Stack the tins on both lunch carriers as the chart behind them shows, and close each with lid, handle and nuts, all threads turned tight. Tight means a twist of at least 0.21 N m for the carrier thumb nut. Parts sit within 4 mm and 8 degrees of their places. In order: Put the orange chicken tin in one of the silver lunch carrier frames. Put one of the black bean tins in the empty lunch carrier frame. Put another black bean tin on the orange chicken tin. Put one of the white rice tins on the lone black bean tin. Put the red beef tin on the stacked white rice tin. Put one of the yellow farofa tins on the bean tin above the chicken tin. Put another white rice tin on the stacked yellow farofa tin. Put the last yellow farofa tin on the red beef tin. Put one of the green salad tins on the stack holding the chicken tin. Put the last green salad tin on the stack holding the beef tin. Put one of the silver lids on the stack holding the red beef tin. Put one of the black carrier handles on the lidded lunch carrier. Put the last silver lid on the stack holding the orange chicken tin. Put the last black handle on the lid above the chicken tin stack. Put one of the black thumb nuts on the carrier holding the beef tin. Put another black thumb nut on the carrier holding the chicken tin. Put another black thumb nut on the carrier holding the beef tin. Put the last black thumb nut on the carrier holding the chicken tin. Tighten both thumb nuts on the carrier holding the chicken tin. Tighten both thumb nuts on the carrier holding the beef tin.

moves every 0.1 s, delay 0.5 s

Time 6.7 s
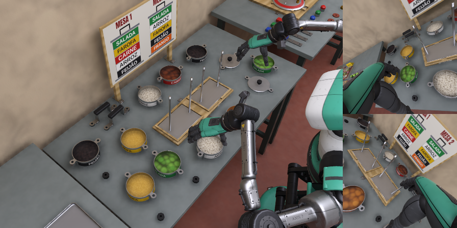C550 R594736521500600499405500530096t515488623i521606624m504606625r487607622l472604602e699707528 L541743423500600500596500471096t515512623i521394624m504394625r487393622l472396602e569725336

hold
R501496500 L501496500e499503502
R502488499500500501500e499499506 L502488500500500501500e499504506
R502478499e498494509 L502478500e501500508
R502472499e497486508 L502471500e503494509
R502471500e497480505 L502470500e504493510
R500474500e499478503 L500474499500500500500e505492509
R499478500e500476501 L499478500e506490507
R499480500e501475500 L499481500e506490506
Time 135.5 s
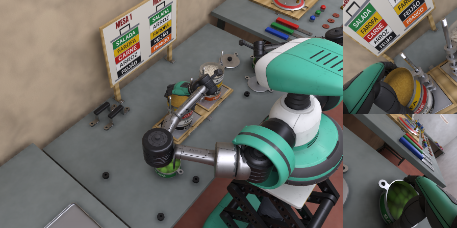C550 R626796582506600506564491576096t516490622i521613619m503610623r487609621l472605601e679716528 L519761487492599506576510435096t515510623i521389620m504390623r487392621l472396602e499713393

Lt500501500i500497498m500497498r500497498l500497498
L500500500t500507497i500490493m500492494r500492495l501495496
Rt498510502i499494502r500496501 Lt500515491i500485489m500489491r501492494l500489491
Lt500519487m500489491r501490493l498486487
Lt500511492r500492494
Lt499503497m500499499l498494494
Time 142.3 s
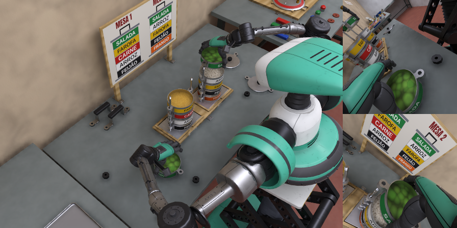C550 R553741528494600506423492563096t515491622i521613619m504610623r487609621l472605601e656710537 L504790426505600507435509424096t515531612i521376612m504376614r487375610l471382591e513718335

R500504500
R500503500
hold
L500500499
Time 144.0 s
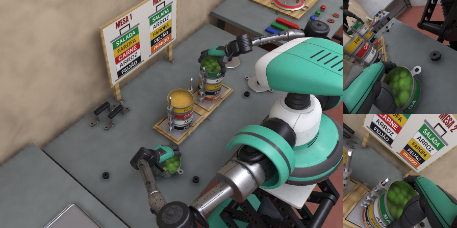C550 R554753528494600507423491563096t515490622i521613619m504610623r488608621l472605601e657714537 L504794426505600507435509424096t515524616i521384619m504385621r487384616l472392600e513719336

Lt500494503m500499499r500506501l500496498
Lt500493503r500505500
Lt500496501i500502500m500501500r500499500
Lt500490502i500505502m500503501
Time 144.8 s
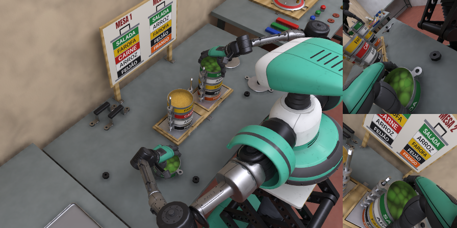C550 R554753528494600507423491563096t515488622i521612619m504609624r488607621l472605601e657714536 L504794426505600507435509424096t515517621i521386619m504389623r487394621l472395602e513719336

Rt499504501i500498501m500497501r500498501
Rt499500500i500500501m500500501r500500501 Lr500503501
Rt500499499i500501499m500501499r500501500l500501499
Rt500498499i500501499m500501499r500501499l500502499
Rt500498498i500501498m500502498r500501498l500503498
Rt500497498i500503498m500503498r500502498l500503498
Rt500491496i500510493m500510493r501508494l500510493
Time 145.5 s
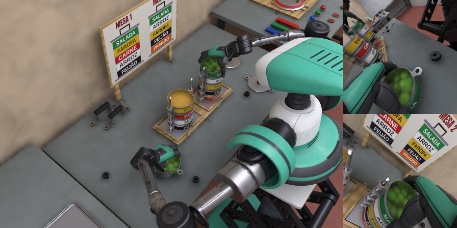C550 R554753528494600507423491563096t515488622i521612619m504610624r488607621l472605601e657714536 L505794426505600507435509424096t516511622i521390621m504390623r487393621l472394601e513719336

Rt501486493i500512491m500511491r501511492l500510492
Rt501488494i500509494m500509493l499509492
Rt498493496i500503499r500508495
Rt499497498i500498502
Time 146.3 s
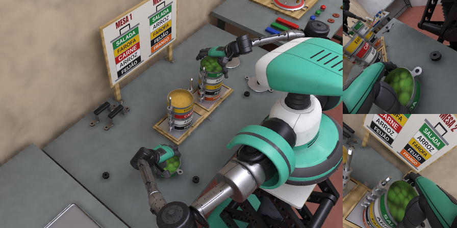C550 R554753528494600507423491563096t517471614i521627609m504624614r488621612l471619590e657714537 L505794426505600507435509424096t516511623i521390621m504390623r487393621l472394600e513719336

R501485500 L503453511499488500500
R504481508500496500500 L505442519499480500500
R509486522500488499500 L506439525500474500500
R514498538499481499500 L507439528500472500500
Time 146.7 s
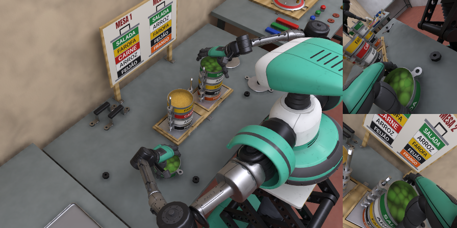C550 R553753528494600507423491563096t516469613i521624612m504624613r488625610l471621589e657714537 L505793426505600507435509424096t516511623i521390621m504390623r487393621l472394600e513719336

R518513550499475499500 L508440529500471499500
R522524554499471499500 L508440530500471499500
R526528552499469499500 L508441530500470499500
R531527544499469499500 L508444532500470500500e479491527
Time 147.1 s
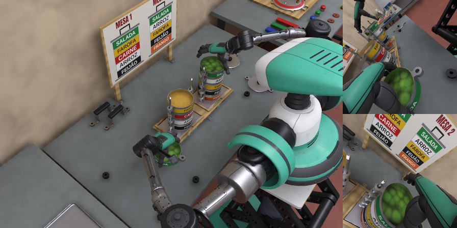C550 R554748530494600507421491561096t516469612i521624612m504624613r488625610l471621589e658713536 L506774432504600507451508413096t516511623i521390621m504390623r487393622l472393600e515715332

R535526534500469500500 L509451535500469500500t498488502i500505502r500505501
R541526521500469499500 L510459539500469500500
R546524510500468499500 L511468544501469499500
R551524498500468498500 L511478549501469500500
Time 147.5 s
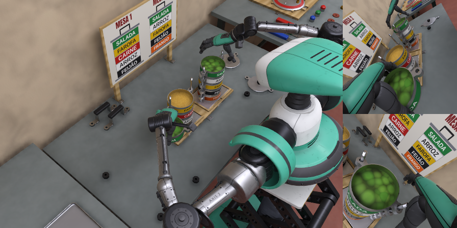C550 R562754549495600503405494529096t516469612i521624612m504624613r488625610l471621589e671713532 L508751443501600508489508401096t516511623i521390621m504390623r487393622l472393600e515712333

R555524489500469498500 L513488553500469500500
R558523482500469498500 L513497553500471500500e492481580
R559523478500469498500 L513504550500475500500
R556521477500471498500 L509508538500481501500
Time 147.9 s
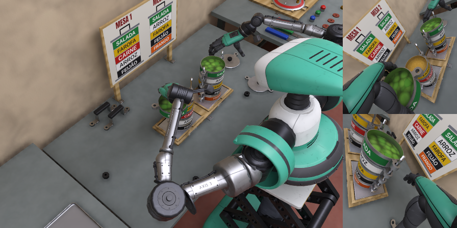C550 R577765561496600500401496487096t516469612i521624612m504624613r488625610l471621589e677714529 L512732458497600508530508405096t516510623i521389621m504390623r487393622l472393600e505708347

R550519478501474498500e517496487 L506510523500488501500
R537517483500481498500 L502509510500494500500t497490502m501508502r501506502
R521516490500489499500 L500508503
R508513495500495499500 L499504500
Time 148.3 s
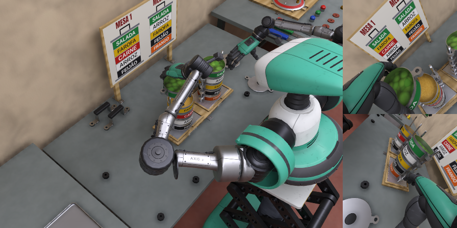C550 R596773557497600500412498452096t516469612i521624612m504625613r488625610l471621589e684712525 L516728476495600507562509422096t516510623i521389621m504390623r487393621l472393600e498701378

R502507498
hold
hold
hold
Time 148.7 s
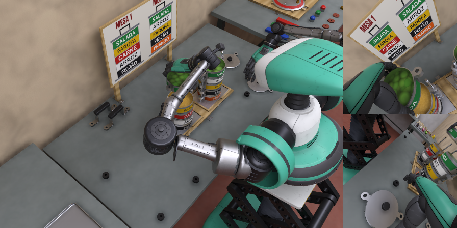C550 R617782549499600500435499424096t516469612i521624612m504625613r488625610l471621589e691710519 L518731487493600506576509436096t516510623i521389621m504390623r487393622l472393600e500700394

R500500500t500503501i500497502m500497502r500497503l501498502
R500502500t500508504i500491506m500492506r500491507l501493507 L501501500
R501504500t500512507i500488509m500488509r500487509l501490509 L502503499
R501506500500501500500i500489508m500488508r500486508l500489509 L502504499501500501500
R501506500i500488506m500487506r500486505l500489508 L501504499
R501506500t500503501i500486504m500487503r500487503l500490506 L501504499
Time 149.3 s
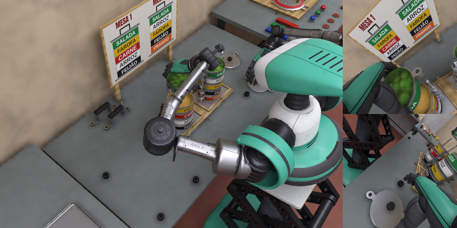C550 R618784549500600500437500423096t516469612i521624612m504625613r488625610l471621589e691710519 L518732487493600506576509436096t515511623i521390621m504391624r487393622l472393600e500700395

R501505501t500504503i500487503m500488502r500490501l501490506 L502504499501499500500
R501505501500501500500t500506503i500492501m500489500r499489500 L502504499
R501505501t500509503i500491500m500488500r499488500 L501504499
R501506500t500513503i500488500m500488500r500488500l500496502 L500504499
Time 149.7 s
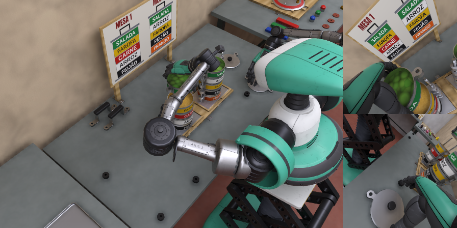C550 R618786549500600500437500423096t515480619i521613621m504613622r488612619l472610598e691710519 L519734487493600506576509436096t515511623i521390621m504391624r487393622l472393600e500701394

R501506500t500516502i500488500m500489500r500495500l500492503 L500504499
R501506500i500495500m500495500r500495500l500490503 L501504500
R500505500t499508499i500497500m500497500l500491502 L501505500
R500505500t499509499i500498500r500497500 L501505500
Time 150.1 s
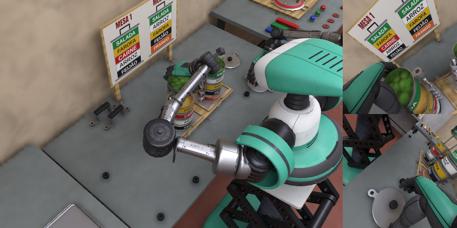C550 R618788549500600500436500423096t515485622i521597625m504597625r488597622l472598605e690710520 L519736487492599507577511437096t515511623i521390621m504391624r487393622l472393600e499702394

R500506499t500501500i500497500m500498500 L500505499t499488502m500507501e500499498
R500506499t500506500i500495500m500497500 L500504500
R500505500t500503500i499500500m500499500 L500504500
R500506500t500506500i500498500m500499500 L500506500
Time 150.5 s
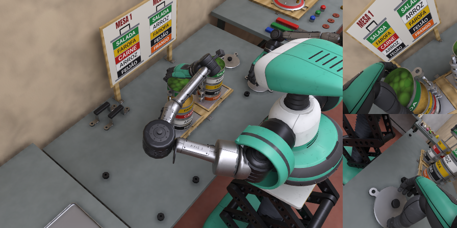C550 R619791549500600500436500424067t516502625i521584625m504584625r487586622l473590609e690711520 L519738487492599507577511437096t515511623i521390621m504391624r487393622l472393600e499703394

R500505500500501500500t500501500i500502500m500501500 L500505500
L500505500
R500500500500500500500i500502500 L500498500
Ri500502500m500501500
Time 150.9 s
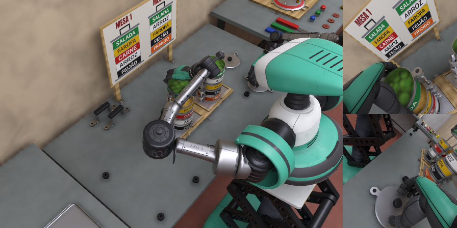C550 R619793549500600500436500423058t515508625i521581625m504582625r487583622l472585610e689711521 L519740487492599507577511437096t516510623i521389621m504390624r487393622l472393600e499703394

Lt497491501i499506502m501509501r501507501
hold
hold
Rt500499500
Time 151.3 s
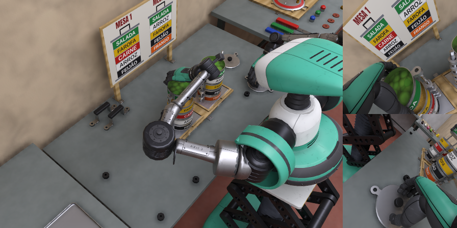C550 R618795549500600500435500424054t515512625i521581625m504581625r487583622l472585610e689711521 L519742487492599508577511437096t516510623i521389620m504390623r487393622l472393600e499704394

hold
hold
L501498499
L501497499499500501500t496491502m501509502r501506502
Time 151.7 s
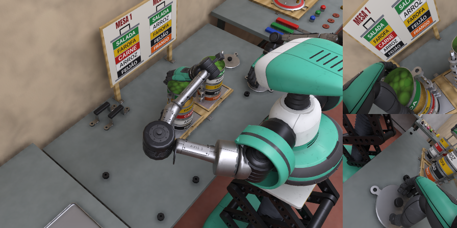C550 R618795549500600500435500424056t515512625i521583625m504582625r487583622l472585610e689711521 L519741487492599507577511437096t516509623i521389620m504390623r487393621l472393600e499704394

hold
L500497500
L500498499500501500500
L500501499
L500504499
Rt500500499 L500505500t499488502i500503501m501506501
L501504500
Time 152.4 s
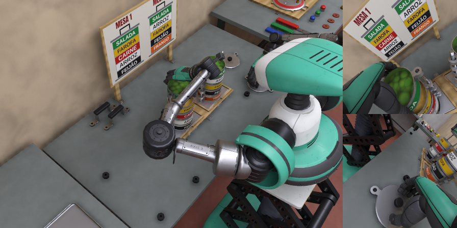C550 R618795549500600500435500424056t515511625i521583625m504582625r487583622l472585610e689711521 L519741487492599507577511437096t515511623i521389621m504390624r487393622l472393600e499703394

L501503500
Rt500500501 Li499505502m500508501r501506501
Rt500500501
Ri500499500
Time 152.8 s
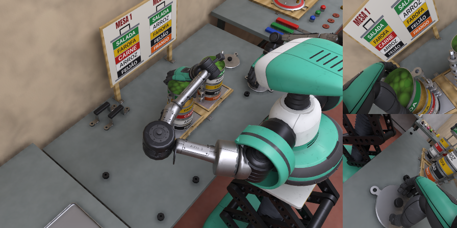C550 R618795549500600500435500424056t515511625i521583625m504582625r487583622l472585610e689711521 L519741487492599507576511436096t514513622i521390621m504391624r487394622l472393600e499704394

Rt500501500m500499500r500499500
Rt500505500i500495500m500495500r500495500l500496500 L500504500499500501500
Ri500495500 L500510500498500502500
Rt500505500i500495500m500495500r500495500 L500516500
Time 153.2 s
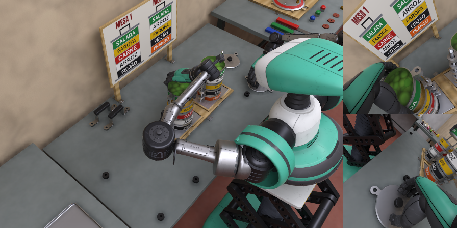C550 R618795549500600500435500424056t515511624i521583625m504582625r487583622l472585610e689711521 L519743487492599507576511436096t515510623i521389620m504390624r487393622l472393600e499704394

Rt500504500i500495500m500495500r500495500l500497500 L500518500
Rt500504500i500495500m500495500r500495500l500497500 L500515500
Rt500504500i500495500m500495500r500495500l500497500 L500510499
Rt500505500i500495500m500495500r500495500l500497500 L500505499
Rt500505500i500495500m500495500r500495500l500497500
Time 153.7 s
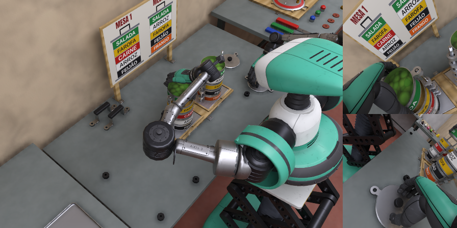C550 R618795549500600500435500424050t515514625i521579625m504578625r487579622l473581610e689711521 L519745487491599505576511436096t515510623i521388620m504390624r487393621l472393600e499705394

Rt500505500i500495500m500495500r500495500l500496500
Rt500506500i500495500m500495500r500495500l500496500
Rt500506500i500495500m500495500r500495500l500496500
Rt500506500i500495500m500495500r500495500l500496500
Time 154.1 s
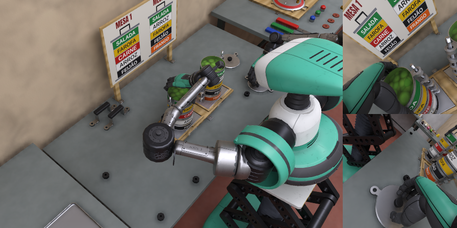C550 R618795549500600500435500424041t515517625i521573625m504572625r487573622l473578610e689711521 L519751487490599505576511436096t515510623i521388620m504390624r487393621l472393600e499708395

Rt500507499i500495500m500495500r500495500l500495500
Rt500507499m500495500r500495500l500495500
Rt500506500i500500499m500501500r500495500l500495500 Lt499492501i500507502m500509501
Rt500505499i500497499m500499499r500495500l500492500
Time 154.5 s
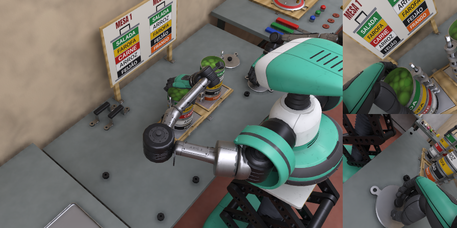C550 R619794549500600500435500424030t515521625i521566625m504566625r487567622l472573610e689711521 L519751487490599505576511436096t515510623i521388620m504390624r487393621l472393600e499708395

Rt501512497i500493498m500497498l500491500
Rt502517495i499489497m500494498
Rt502517495
Rt502517495i499489497m501493498r500498500l500498500
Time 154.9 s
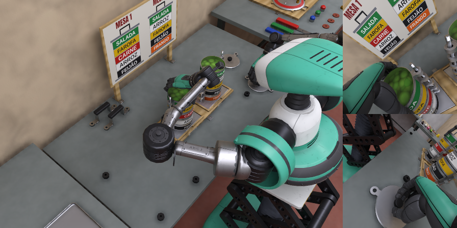C550 R618794549500600500435500424019t515527625i521561626m504560626r487561622l472568610e689711521 L519751486490599505576511436096t515509623i521388620m504390624r487393621l472393600e499708395

hold
Rt501517495 L500499500
Lt497492502m501510502r501507502
hold
